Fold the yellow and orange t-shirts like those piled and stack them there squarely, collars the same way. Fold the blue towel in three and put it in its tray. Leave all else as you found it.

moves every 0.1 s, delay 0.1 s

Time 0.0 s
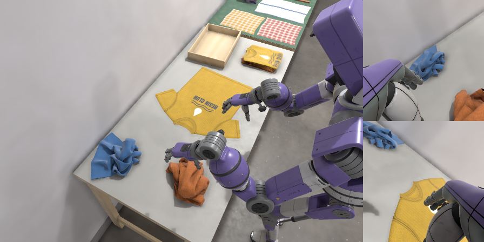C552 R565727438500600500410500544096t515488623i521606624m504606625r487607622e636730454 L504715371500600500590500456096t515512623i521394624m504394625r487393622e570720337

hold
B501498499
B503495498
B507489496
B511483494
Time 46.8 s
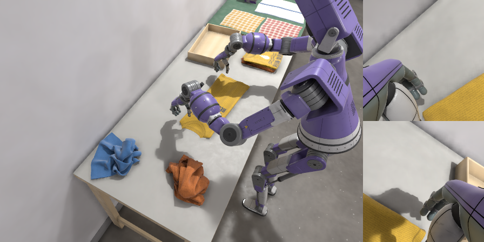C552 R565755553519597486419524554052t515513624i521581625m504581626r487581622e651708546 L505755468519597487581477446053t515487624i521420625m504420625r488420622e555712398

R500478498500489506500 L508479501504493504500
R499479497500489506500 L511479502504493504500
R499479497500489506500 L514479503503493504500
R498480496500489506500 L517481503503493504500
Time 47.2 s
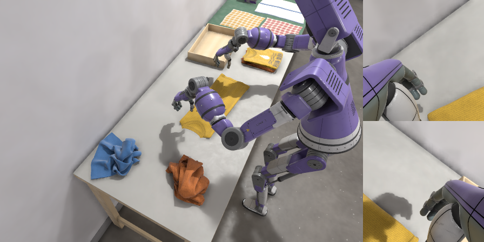C552 R564745552512599490409515540052t515513624i521581625m504581626r487581622e655706549 L509745469513599495587486453053t515487624i521420625m504420625r488420622e557713395

R497482496500488506500 L519482504504493504500
R497484495500488506500 L522483505504493504500
R497485495500489505500 L524485506503493503500
R497488494500490505500 L525488506503493503500
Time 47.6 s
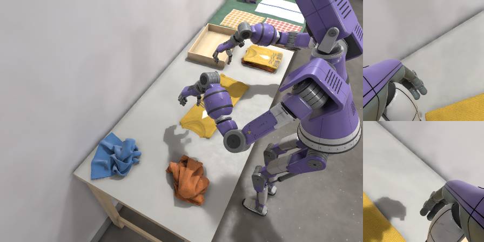C552 R563738550505600492403507523052t515513624i521581625m504581626r487581622e657704551 L517737471507600502592494462053t515487624i521420625m504420625r488420622e559716394

R497490495500491505500 L523491506503494503500
R498494496500493504500 L518494504502496503500
R498496497500495502500 L513496503501497502500
R499498498500497501500 L507499501
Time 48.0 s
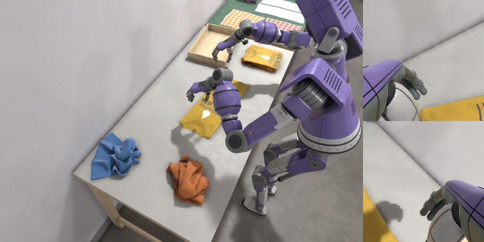C552 R562734548500600493401501511052t515513624i521581625m504581626r487581622e658703551 L526734473502600506595500470053t515487624i521420625m504420625r488420622e562719396

L502500501e498498499
hold
hold
hold
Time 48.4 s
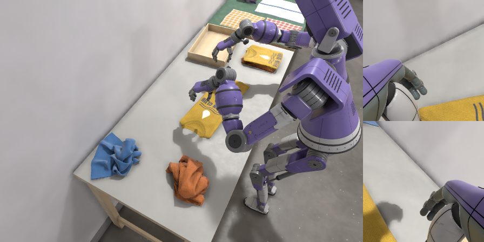C552 R561733548499600493400500509052t515513624i521581625m504581626r487581622e658703551 L527734474502600506595500470053t515487624i521420625m504420625r488420622e561718396

B499498503
B498495509
B496490515
B495486521
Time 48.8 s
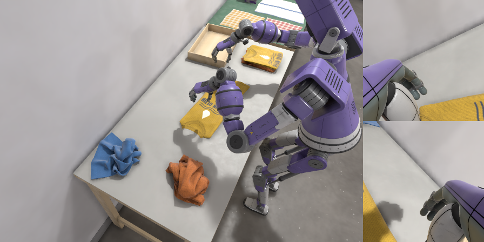C552 R561734547500600493400500507052t515513624i521581625m504581626r487581622e657703553 L528734472502600506596500473053t515487624i521420625m504420625r488420622e564718395

B494482526
B494479532
L500500500 B493475537
B491472542
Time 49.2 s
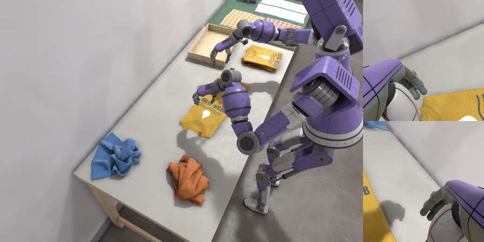C552 R558733544500600493400500498052t515513624i521581625m504581626r487581622e654703559 L533734466501600507598500482053t515487624i521420625m504420625r488420622e576718393

B490469546
B490467549
B490465552
B489464555
